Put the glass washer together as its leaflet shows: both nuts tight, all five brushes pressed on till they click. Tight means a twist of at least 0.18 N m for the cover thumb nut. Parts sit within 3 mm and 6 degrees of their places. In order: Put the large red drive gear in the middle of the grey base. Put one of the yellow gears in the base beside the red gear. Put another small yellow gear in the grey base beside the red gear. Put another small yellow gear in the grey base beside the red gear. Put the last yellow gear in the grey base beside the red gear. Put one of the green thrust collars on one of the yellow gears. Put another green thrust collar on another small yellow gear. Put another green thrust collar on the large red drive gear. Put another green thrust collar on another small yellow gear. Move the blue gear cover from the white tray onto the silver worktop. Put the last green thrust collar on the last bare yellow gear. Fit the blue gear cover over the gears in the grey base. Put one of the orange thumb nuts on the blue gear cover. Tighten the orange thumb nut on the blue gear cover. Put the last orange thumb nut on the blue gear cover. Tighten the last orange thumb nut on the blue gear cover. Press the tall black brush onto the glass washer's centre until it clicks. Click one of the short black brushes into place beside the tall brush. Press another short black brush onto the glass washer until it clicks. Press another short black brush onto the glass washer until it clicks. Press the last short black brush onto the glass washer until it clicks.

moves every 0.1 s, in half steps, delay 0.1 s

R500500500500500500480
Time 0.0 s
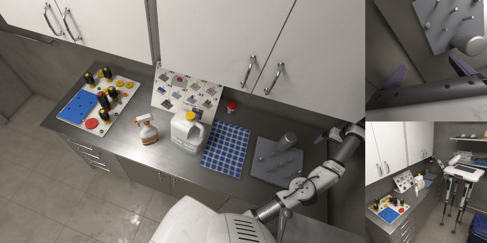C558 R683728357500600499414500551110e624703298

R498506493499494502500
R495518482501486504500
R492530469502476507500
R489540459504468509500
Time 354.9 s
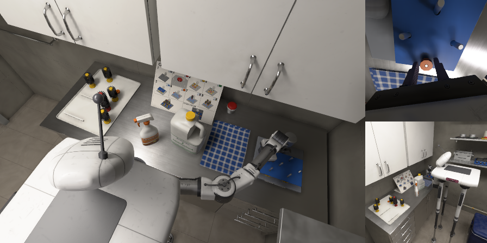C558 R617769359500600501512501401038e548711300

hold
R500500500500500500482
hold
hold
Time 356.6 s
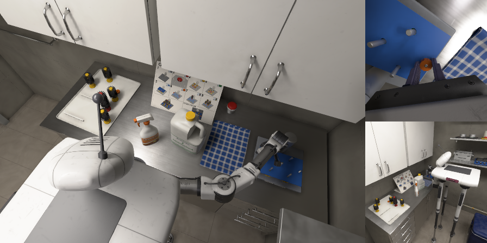C558 R617769359500600501409500459029e548709300

R498500499498610501500
R498502499498610501500
R498502499499608502500e501494504
R498502499499608502500
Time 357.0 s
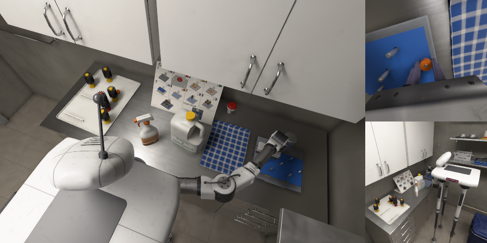C558 R617769359500600500410500543029e548708300

R498502499499608502500e499488504
R498502499499610502500
R498502499499608502500
R498502501499608502500e500492506
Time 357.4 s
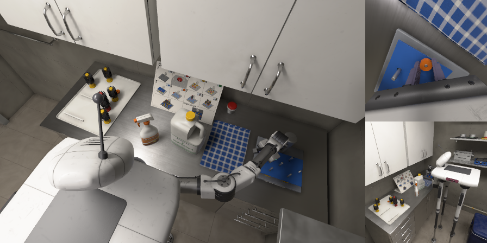C558 R617770359500600500464500593029e548706301

R498502501499608502500
R498502501498610501500
R498502501498610501500e498492506
R498502501498608501500
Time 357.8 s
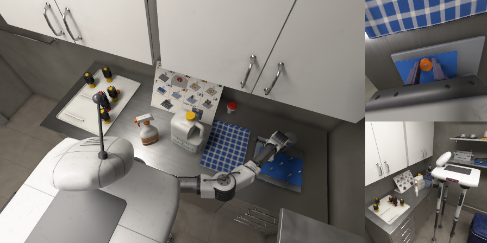C558 R617770359500600500538500593029e547704301

R498502501499598502500e498488506
R498502501499578502500
R498500501499560502500
R498500501499552502500
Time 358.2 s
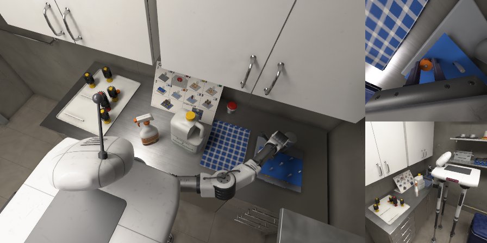C558 R617770359500600501585500553029e547702302

R498500501499542502500
R498500501499524502500
hold
R499500502500502500500
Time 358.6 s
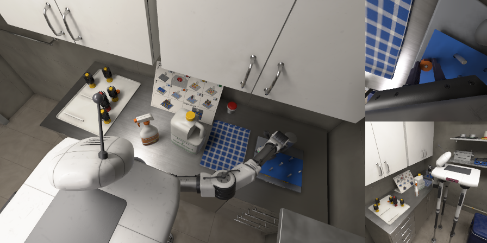C558 R617770359500600500595500532029e547702302

hold
hold
R498502501500508500500
R498502501500516500500
R498500499500520500500
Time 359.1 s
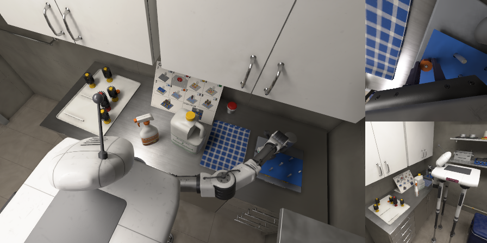C558 R617770359500600501596500528029e547702302

R498500499499520502500e498492506
R499500498499522502500
R499500498498522501500
R499500498498520499500
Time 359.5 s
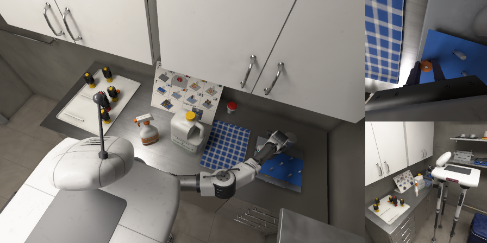C558 R617770359500600501599500514028e547701303

R499500498500520500500
R499500498499520502500
R499500498499522502500
R499500498499522502500
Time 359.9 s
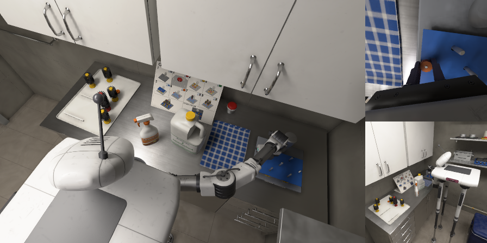C558 R617770359500600500600500500027e547701303

R499500498499522502500
R500500500500494500500
hold
hold
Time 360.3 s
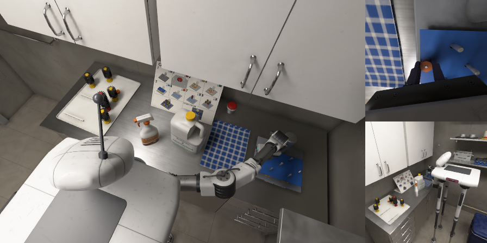C558 R617770359500600501600500496027e547701303

hold
hold
R500500500500498500511
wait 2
R500500500500500500500
hold
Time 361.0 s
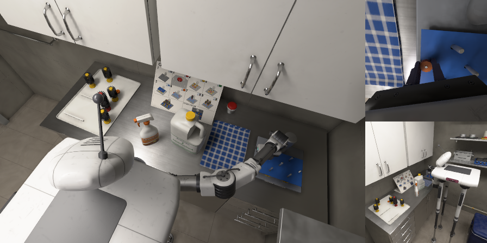C558 R617770359500600500600500497031e547701303

hold
R500498500500482500500
R501498498500444500500
R499498496500408500500e500504494
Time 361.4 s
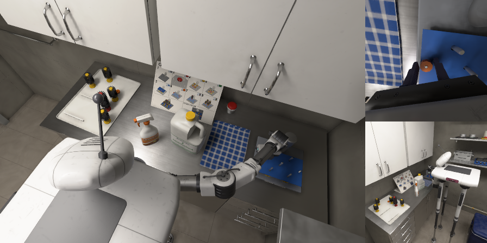C558 R617769359500600500600500506038e547701303

R499498496500390500500
R501498498500388500500e499506496
R500500500500388500500
R500502500500388500500e501510496
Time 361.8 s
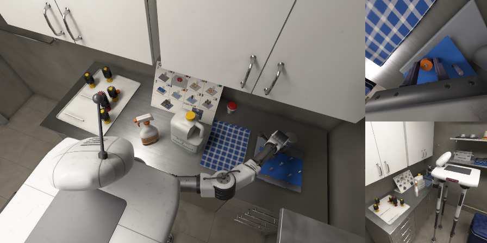C558 R617769359500600500569500572038e547703302

R500502500502388501500
R500500500502388501500e501504498
R500500500500388500500
R500500500500388500500
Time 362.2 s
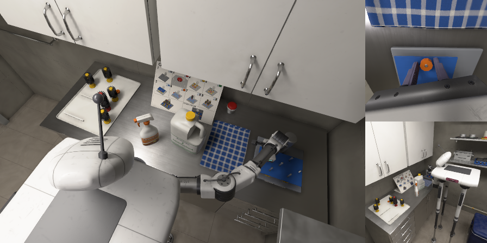C558 R617769359500600500498500600038e547705301

R500500500500388500500e501512496
R500500500500388500500
R500498500500388500500e500502500
R500500500502388501500
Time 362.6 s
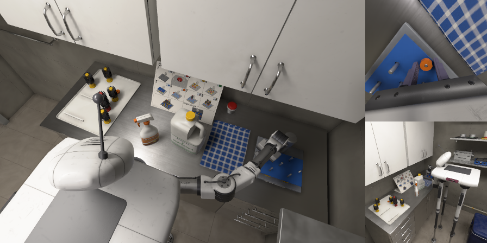C558 R617769359500600500428500569038e548707300

R502500501502388501500
R500502500500404500482e502508501
R500500500500444500500
R500498500500480500500
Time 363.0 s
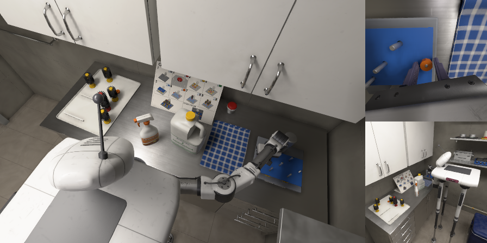C558 R617769359500600500400500506038e548708300

R500500500
hold
hold
R500502500500516500500
R500502500500554500500
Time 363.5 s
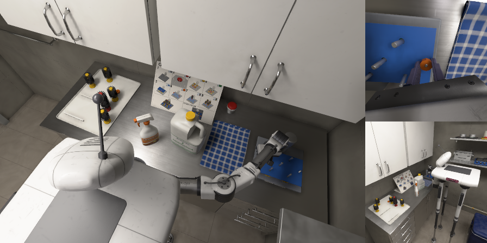C558 R617769359500600500400500503027e548708300

R500502500498590499500e499488504
R500502500498608499500
R500500500500476500500
hold
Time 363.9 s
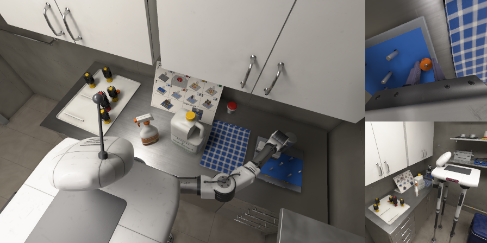C558 R617769359500600500414500550030e548707301

hold
hold
hold
R500500500500508500500
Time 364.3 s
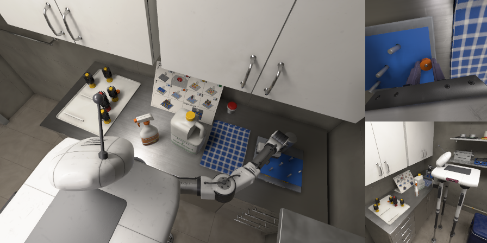C558 R617769359500600500403500523027e548708300

R500500500500516500500
R500500500500522500500
R500500500500498500500
hold
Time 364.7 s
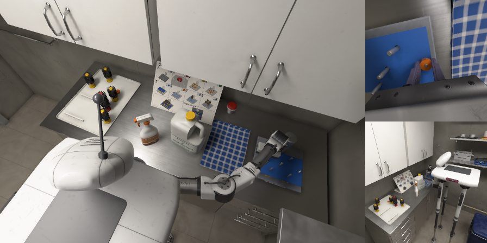C558 R617769359500600500405500530027e548708300

hold
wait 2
R500500500500496500511
hold
hold
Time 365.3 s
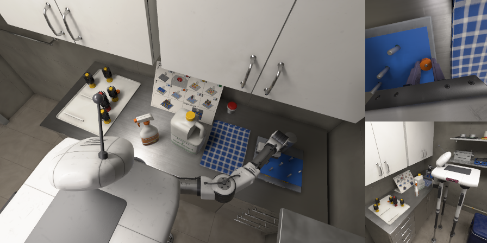C558 R617769359500600500404500527027e548708300

hold
R500500500500494500500
R500500500500466500500
R500500500500432500500e500502500
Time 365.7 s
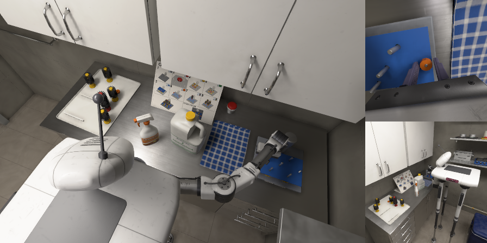C558 R617769359500600500403500523038e548709300

R501502498499414502500
R500500500500416500500
R500500500500446500500
R500500500500478500500
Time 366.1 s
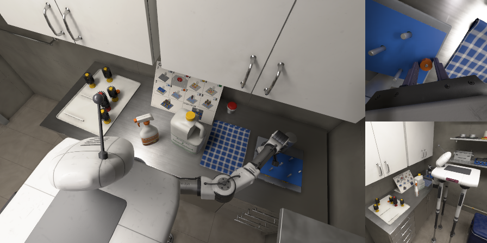C558 R617769359500600500405500468038e548710300

hold
R499502502500500500482
hold
R498500499
